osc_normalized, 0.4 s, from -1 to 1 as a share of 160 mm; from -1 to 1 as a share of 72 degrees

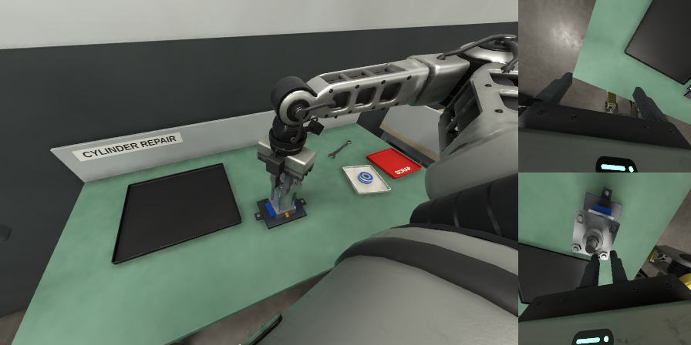R 311 -239 154, 0 0 -100, -95 -30 0, 20. L 395 257 253, 0 0 -100, 0 -100 0, 110. Base. Head -33 45. Camera 108 -44 477, 59 -39 -71, -54 -84 0

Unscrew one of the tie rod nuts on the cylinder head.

[-0.001, 0.000, 0.009, 0.004, -0.002, 0.000, 1.00, 0.000, 0.000, 0.000, 0.000, 0.000, 0.000, -1.00, 0.000, 0.000, 0.000, 0.000, 0.000]
